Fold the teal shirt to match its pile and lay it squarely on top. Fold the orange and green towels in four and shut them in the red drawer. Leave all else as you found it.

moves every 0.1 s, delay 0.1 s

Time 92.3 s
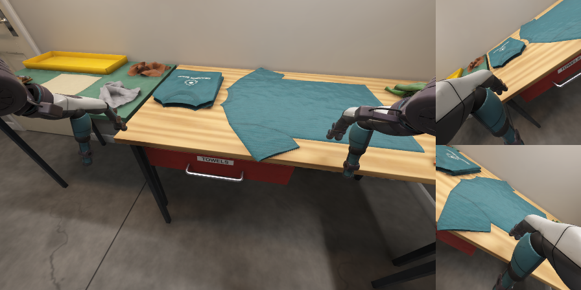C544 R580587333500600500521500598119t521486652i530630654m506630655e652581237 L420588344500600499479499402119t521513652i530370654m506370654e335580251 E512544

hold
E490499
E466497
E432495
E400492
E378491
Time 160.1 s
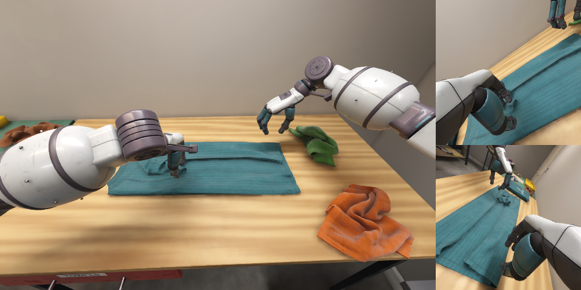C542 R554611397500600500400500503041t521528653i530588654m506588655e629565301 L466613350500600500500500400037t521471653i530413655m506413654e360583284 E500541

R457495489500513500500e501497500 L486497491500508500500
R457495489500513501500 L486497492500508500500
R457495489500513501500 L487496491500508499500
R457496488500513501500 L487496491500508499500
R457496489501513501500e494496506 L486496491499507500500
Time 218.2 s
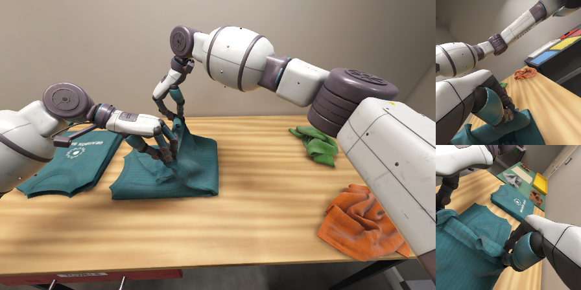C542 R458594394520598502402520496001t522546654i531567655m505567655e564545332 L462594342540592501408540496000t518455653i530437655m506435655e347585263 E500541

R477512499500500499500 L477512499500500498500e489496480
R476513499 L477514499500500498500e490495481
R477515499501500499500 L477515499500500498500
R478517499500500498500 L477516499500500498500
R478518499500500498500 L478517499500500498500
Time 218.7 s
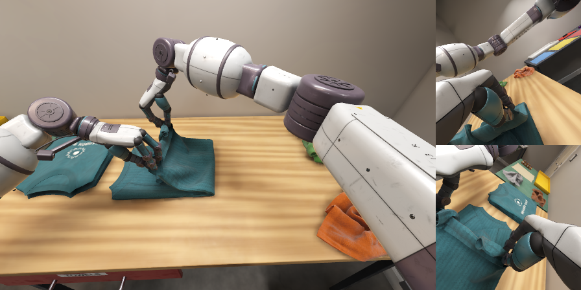C542 R446602394522598502402522496001t522546654i531567655m505567655e551548332 L449601342544590502410544496000t518455653i530437655m505435655e342583253 E500541

R478518499 L479518499
R479518499501500499500e477505499 L479518499500500498500
R480518500501500499500e476502499 L480519499
R480519499501500499500 L480519499500500498500
R480519499500500499500 L480519499
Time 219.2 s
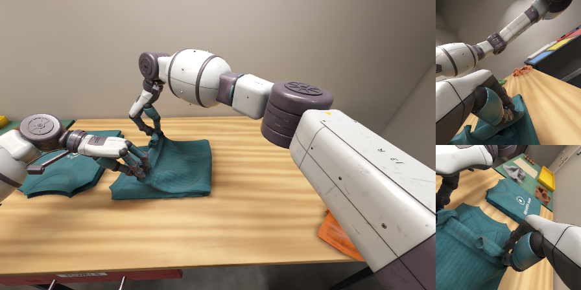C542 R435611393524597502403524496001t522546654i531567655m505567655e538551331 L438611341547588502412547496000t518455653i530437655m505435655e339583245 E500541

R481520499500500499500 L481520499
R481520499 L482520500e498499493
R482520500501499499500 L483520500e498499494
R483520500 L484520499e499501494
R486518499501500499500 L487517499e500502496
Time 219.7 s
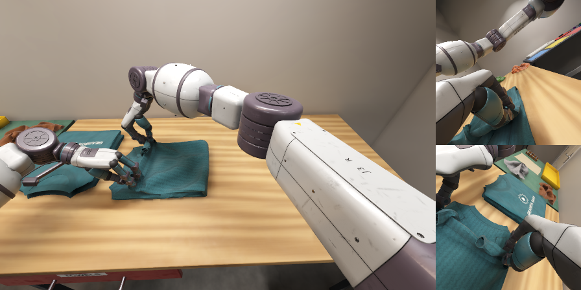C542 R425622393526597502404526495001t522546654i531567655m505567655e525556328 L428622341548588502412548496000t518455653i530437655m505435655e338584240 E500541

R490512499 L491512500e500501497
R495506500 L496506500500500500500e500500499
R499501500500500500500
hold
L500500500
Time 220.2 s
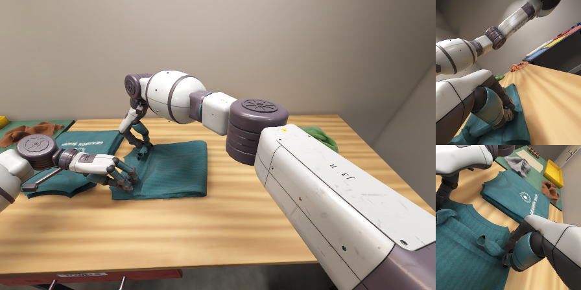C542 R421626393527596502404527496001t522546654i531567655m505567655e518558326 L425626341548588502412548496000t518455653i530437655m505435655e338585239 E500541

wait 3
R499501500 L498501500500500501500
R497503500500500501500 L496502500500500503500
R494504499499500502500 L494503500500500505500
R493504499499500503500 L493504499500500506500
R493504499499500503500 L494504499500500505500
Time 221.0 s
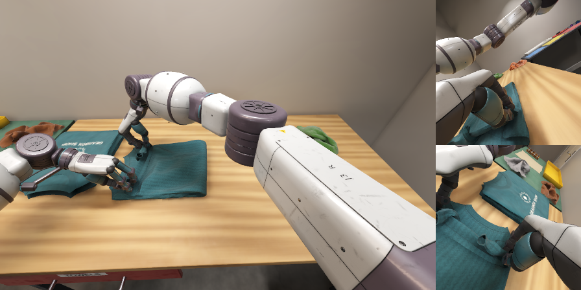C542 R420627393525597502403525496001t522546654i531567655m505567655e518559326 L423627341544590502410544496000t518455653i530437655m505435655e337584239 E500541

R495503499500500502500 L496503499500500504500
hold
hold
hold
R499501500500500501500t504539482i498475488 L499500500500500502500i498526487m502513493
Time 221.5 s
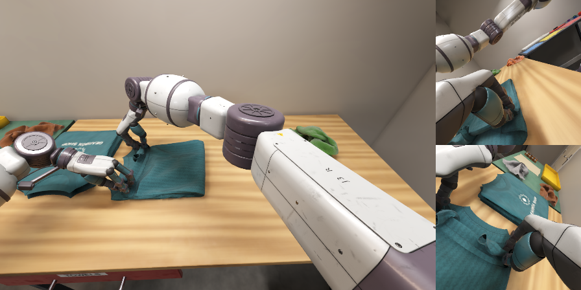C542 R418629392522597501403522496001t522546654i531567655m505567655e517560326 L421629340539592502408539496000t518455653i530437655m505435655e337582239 E500541

R499501500500500503500t503527489i498485493m501495496 L498500500500500505500t507473489i499515493m502505496
R499501500500500503500t501502497i499505498m501510499 L498500500500500506500t504498498i499492499m501489499
R499501501499500503500t500484500i501520501m501519500 L499500500499499505500t503516500i499478500m501478500
R498501500499500503500t500480500i501521500m500518500 L498501500499499505500t503520501i499475500m500479500
R498501500500500503500t500479501i500518500m500514500 L498501500500500506500t502521501i499479499m500485500
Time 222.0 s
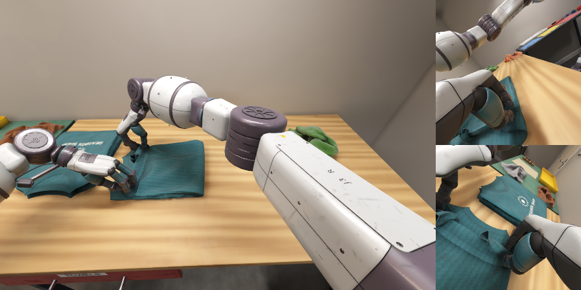C542 R417629392518598500402518495019t522540653i530578655m506580654e518562326 L420629340532595501405532495018t521460652i530424655m506420654e336580239 E500541

R498501500500500503500t500491500i500506499m500505500 L498500500500500506500t501508500i500492499m500495500
R499501500500500503500t500498500 L499500500500500505500t500501500i500499500
R499501500500500503500t500502500 L498501500500500505500
R498500500500500503500i500499500 L498501500499500505500m500501500
R498500500500500503500 L498500500499500506500
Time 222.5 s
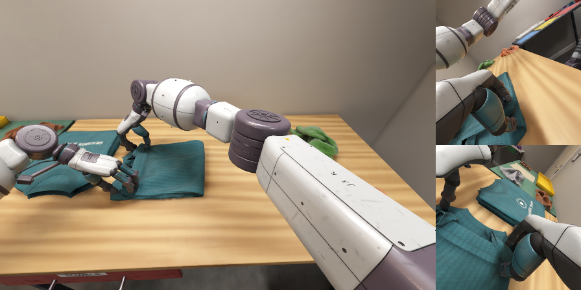C542 R416630392512599500401512495042t522527653i530589654m506589654e521564326 L419630340522598501403522495041t522473653i530411654m506411654e336579241 E500541

R498501500500500503500t500503500 L499500500500500506500
R498501500500500503500t500506499i500498500m500498500 L499500500500500505500
R498501500500500503500t500509499i500496500 L499500500500500505500
R499501500500500503500t500506499m500497500e505500502 L498501500500500506500
R499501500500500503500t500503500e505498503 L498501500500500505500
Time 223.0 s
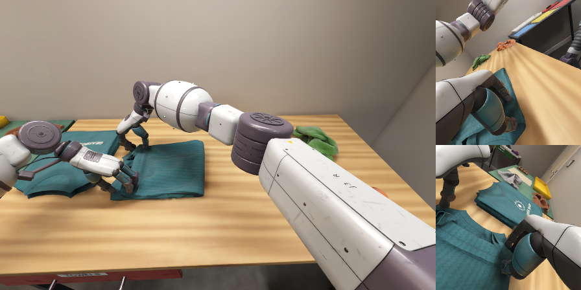C542 R414630392507600500400507495032t522534652i530586654m506587654e523566326 L418630340512599501401512495040t522472653i530412655m506412654e336578243 E500541

Rm500498500 L499500500500500503500
Rt500499500
hold
Rt500499500
Rt500498500i500501500
R499501499500500502500t500498501 L499500500500500502500
R497501499499500505500 L498500500500500505500e500495504
